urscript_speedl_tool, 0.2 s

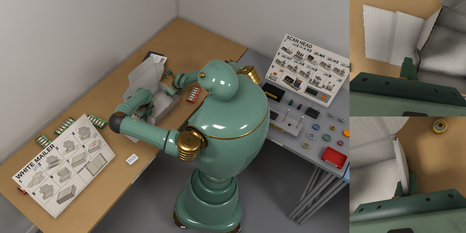R -33 1415 1222, -38 87 30, 63 0 78, 9. L -164 1381 1000, -2 100 3, 61 -1 79, 0. Base. Camera 2301, 0 81 59, 100 0 0

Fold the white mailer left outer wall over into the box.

speedl(in_tool([0.000, 0.000, 0.000, 0.00, 0.00, 0.00]), a=5) # right
rq_move(236) # right
speedl(in_tool([0.060, -0.189, 0.012, 0.10, -0.08, 0.01]), a=5) # left
rq_move(255) # left
set_base([0.000, 0.000, 0.00])
